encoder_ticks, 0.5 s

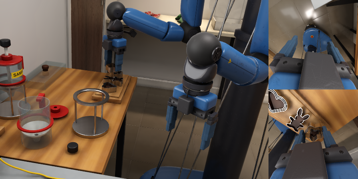R joints 10 -11 120 0 -109 -34, 356 -266 84, 0 0 -100, 40 -92 1, 55. L joints 17 -11 125 0 -114 8, 338 296 110, 0 0 -100, 42 -91 0, 94. Torso joints 737. Base. Camera 715 796 507, -36 -83 -42, -93 37 8
2164,1924,3415,2046,808,1664,55,2243,1919,3475,2046,753,2138,94,737,0,0,2048

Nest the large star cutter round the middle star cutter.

2169,1911,3415,2049,816,1654,50,2243,1918,3476,2047,753,2137,94,737,0,0,2048
